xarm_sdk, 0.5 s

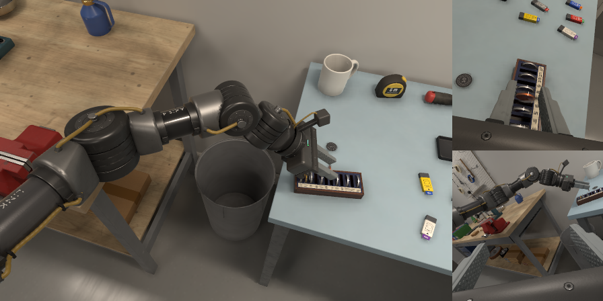R 440 -92 232, 14 99 -7, 93 -15 -34, 110. L 782 351 75, 64 -42 -64, -55 -84 0, 31. Camera 412 110 708, 24 51 -83, 89 -45 -2
right.set_servo_cartesian([440.0, -91.8, 232.3, -101.6, -69.8, 3.1])
right.set_gripper_position(850)
left.set_servo_cartesian([782.4, 350.9, 74.9, -179.9, -50.1, -33.1])
left.set_gripper_position(237)

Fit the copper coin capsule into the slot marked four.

right.set_servo_cartesian([439.7, -91.7, 232.4, -101.7, -69.8, 3.2])
left.set_servo_cartesian([763.7, 363.2, 72.1, -180.0, -50.1, -33.1])
left.set_gripper_position(211)
